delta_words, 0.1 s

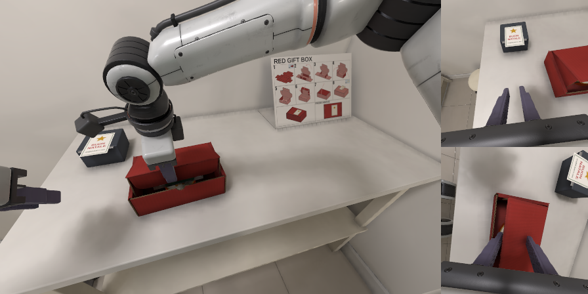R -130 301 297, -10 94 31, -29 -33 90, 59. L -348 283 187, -17 83 53, 95 0 31, 26. Base. Head -16 39. Camera 411, 0 63 78, 100 0 0

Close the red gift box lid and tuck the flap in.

R right 2 down 5 near 1 tipaway 0 close 1 L right 0 tipaway 0 B500500500
